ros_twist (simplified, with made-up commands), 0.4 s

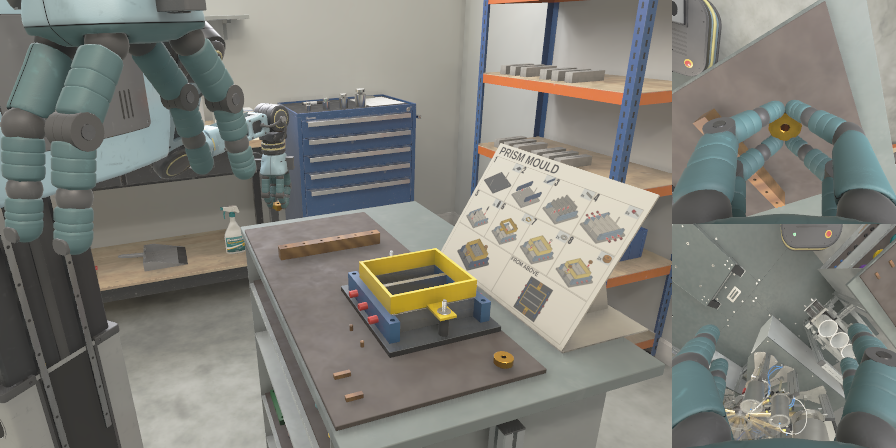R 426 -197 455, 0 0 -100, 0 100 0, 112, tips 19 -66 131, 19 66 131, -19 66 131, -19 -66 131. L -62 639 108, -1 1 -100, -31 95 1, 0, tips 19 9 129, 19 -7 129, -19 -8 130, -19 9 130. Base. Camera 658 -402 539, -44 82 -37, 89 46 -3

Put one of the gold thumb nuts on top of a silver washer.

right_twist: {linear: {x: 0.000, y: 0.000, z: 0.000}, angular: {x: 0.00, y: 0.00, z: 0.00}}
right_gripper: {position: 0.112}
right_thumb: {thumb_x: 0.000, thumb_y: 0.000, thumb_z: 0.000}
right_index: {index_x: 0.000, index_y: 0.000, index_z: 0.000}
right_middle: {middle_x: 0.000, middle_y: 0.000, middle_z: 0.000}
right_ring: {ring_x: 0.000, ring_y: 0.000, ring_z: 0.000}
left_twist: {linear: {x: 0.256, y: -0.087, z: 0.022}, angular: {x: 0.00, y: 0.01, z: 0.34}}
left_gripper: {position: 0.000}
left_thumb: {thumb_x: 0.000, thumb_y: 0.000, thumb_z: 0.000}
left_index: {index_x: 0.000, index_y: 0.003, index_z: 0.000}
left_middle: {middle_x: 0.000, middle_y: 0.000, middle_z: 0.000}
left_ring: {ring_x: 0.000, ring_y: 0.000, ring_z: 0.000}
cmd_vel: {linear: {x: 0.000, y: 0.000}, angular: {z: 0.000}}
